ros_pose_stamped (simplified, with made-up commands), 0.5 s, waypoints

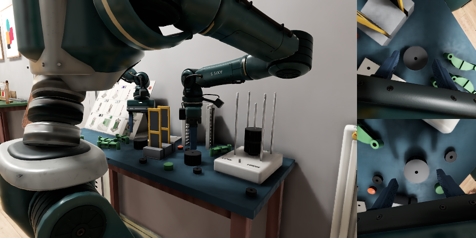R 349 -20 74, 0 0 -100, -69 -72 0, 78. L 320 244 78, -24 -25 -94, -73 69 0, 67. Base. Camera -184 -521 285, 67 72 -18, 73 -68 0
right_pose: {position: {x: 0.3490, y: -0.0201, z: 0.0743}, orientation: {x: -0.929, y: 0.371, z: -0.001, w: 0.001}}
right_gripper: {position: 0.0782}
left_pose: {position: {x: 0.3197, y: 0.2442, z: 0.0777}, orientation: {x: 0.389, y: -0.904, z: 0.069, w: 0.162}}
left_gripper: {position: 0.0666}
base: {forward: 0.0000, left: 0.0000, turn_left: 0.000}

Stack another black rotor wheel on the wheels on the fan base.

right_pose: {position: {x: 0.3496, y: -0.0199, z: 0.0336}, orientation: {x: -0.929, y: 0.371, z: -0.001, w: 0.001}}
left_pose: {position: {x: 0.3196, y: 0.2441, z: 0.0783}, orientation: {x: 0.389, y: -0.904, z: 0.069, w: 0.162}}
base: {forward: -0.0001, left: 0.0002, turn_left: 0.000}
